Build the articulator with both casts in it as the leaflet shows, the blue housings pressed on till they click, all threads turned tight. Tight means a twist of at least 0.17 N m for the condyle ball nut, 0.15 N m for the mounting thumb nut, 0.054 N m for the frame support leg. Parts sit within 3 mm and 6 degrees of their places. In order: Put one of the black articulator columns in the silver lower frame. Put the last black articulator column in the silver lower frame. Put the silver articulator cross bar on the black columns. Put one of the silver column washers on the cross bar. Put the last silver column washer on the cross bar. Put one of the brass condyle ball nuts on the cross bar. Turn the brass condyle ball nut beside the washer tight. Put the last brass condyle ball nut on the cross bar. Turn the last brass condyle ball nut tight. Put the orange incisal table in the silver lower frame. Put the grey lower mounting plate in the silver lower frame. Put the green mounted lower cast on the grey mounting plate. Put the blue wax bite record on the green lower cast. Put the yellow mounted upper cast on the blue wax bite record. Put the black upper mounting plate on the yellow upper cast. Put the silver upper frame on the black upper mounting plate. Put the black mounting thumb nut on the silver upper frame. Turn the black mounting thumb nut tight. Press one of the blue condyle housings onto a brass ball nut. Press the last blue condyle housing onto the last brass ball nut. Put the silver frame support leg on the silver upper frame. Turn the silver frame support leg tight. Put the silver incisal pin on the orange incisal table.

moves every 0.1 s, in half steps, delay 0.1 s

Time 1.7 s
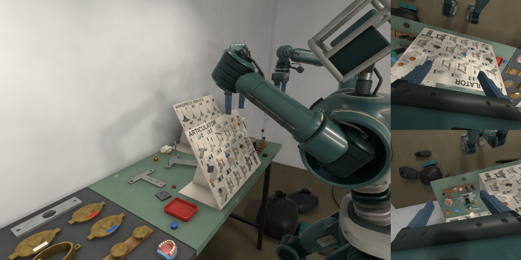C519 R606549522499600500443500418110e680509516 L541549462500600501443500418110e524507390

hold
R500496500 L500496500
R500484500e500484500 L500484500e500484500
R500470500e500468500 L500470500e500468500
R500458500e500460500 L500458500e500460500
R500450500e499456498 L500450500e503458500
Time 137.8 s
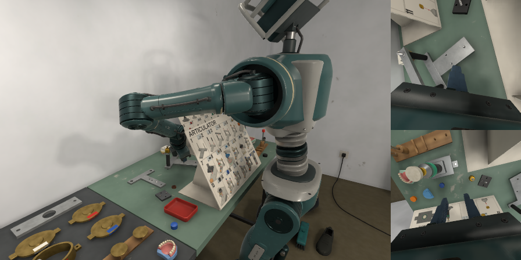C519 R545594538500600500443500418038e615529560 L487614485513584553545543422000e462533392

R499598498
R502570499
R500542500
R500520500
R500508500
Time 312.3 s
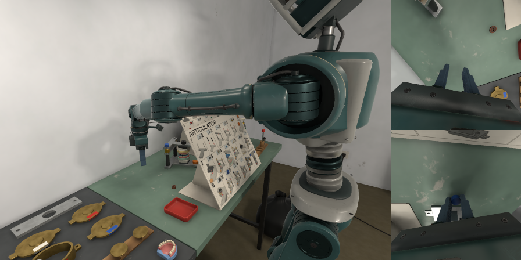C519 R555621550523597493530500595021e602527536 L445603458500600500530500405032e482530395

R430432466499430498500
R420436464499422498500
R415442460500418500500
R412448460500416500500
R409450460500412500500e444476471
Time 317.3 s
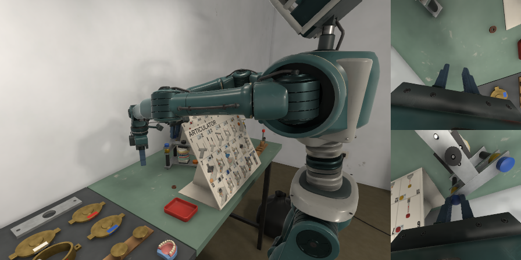C519 R474596513483597517431501428021e556524505 L445603458500600500530500405032e483530395

R500504500
R500508500500500500511
R500508500
hold
hold
hold
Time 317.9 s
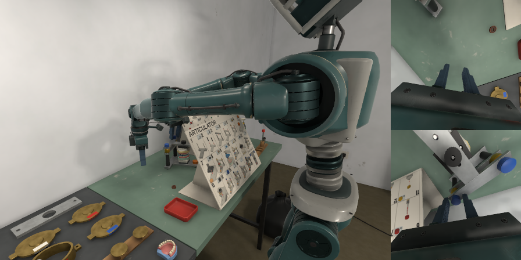C519 R474597513483597517431500428032e556525505 L445603458500600500530500405032e483530395

hold
R503480500
R510460503500502500494
R534444514499512498500
R563442524498524497500
R586446531496532498500
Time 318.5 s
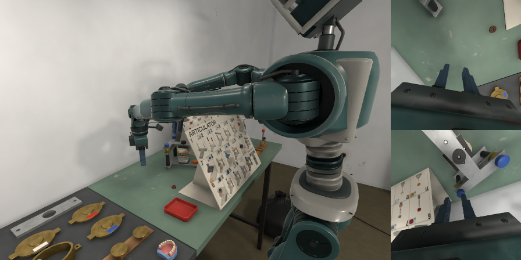C519 R479588515484597518426500433026e559519509 L445603458500600500530500405032e483530395

R600454536495536497500e575446565
R605462539495540497500
R608468539495540497500
R610472538495540497500
R610474538495540497500
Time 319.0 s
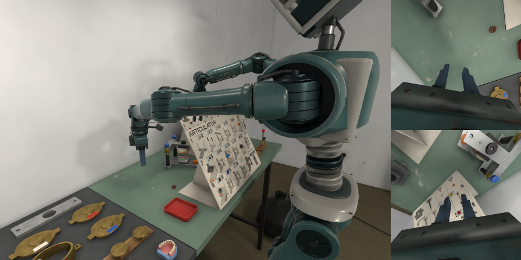C519 R507576524492598517407499462026e580506526 L445603458500600500530500405032e483530395

R610478538495540497500
R611482540495542497500
R611486537493542498500
R611488537493540498500e603502517
R612490538493540498500e607502509
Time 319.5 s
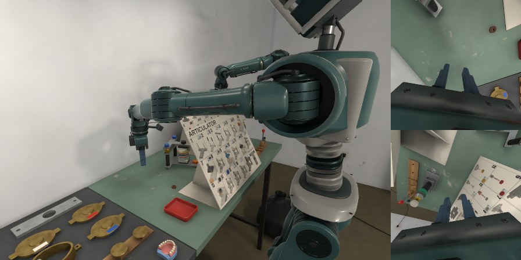C519 R540571535500599512400499504026e613504537 L445603458500600500530500405032e483530395

R610494538494540499500
R608498536494542499500
R610502538493542501500
R608506536494540502500
R608510536496540501500
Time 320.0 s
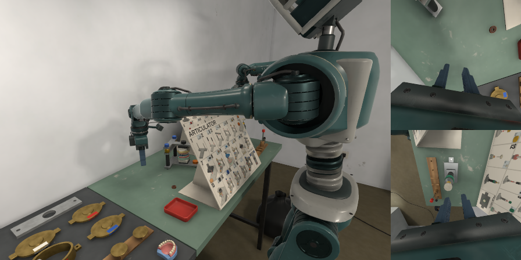C519 R567570544502600506407499538026e638509536 L445603458500600500530500405032e482530395

R605520536496540501500
R603528536496540501500
R599542534494538502500
R588558530497532502500
R567580523498524501500
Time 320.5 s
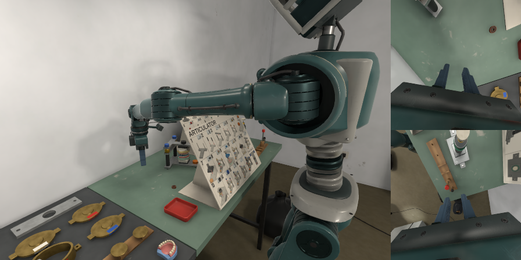C519 R596578553500600501428500569026e663522525 L445603458500600500530500405032e482530395

R544598516498518501500
R520602509
R505600503
R499576498
R499548498
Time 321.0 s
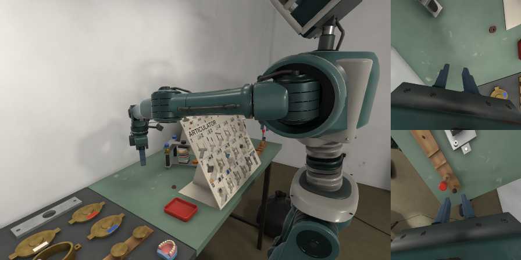C519 R604605556500600500435500576026e667524523 L445603458500600500530500405032e482530395

R499526498
R500512500
R498504501
hold
hold
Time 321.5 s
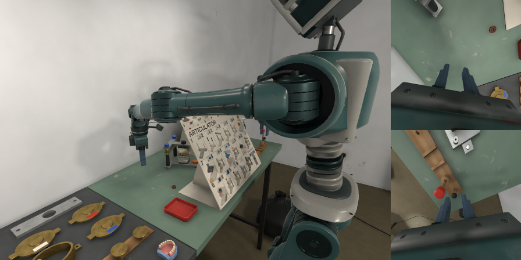C519 R604610556500600500435500576026e664523524 L445603458500600500530500405032e482530395

hold
hold
hold
R500498500
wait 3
R503508498
R505518493
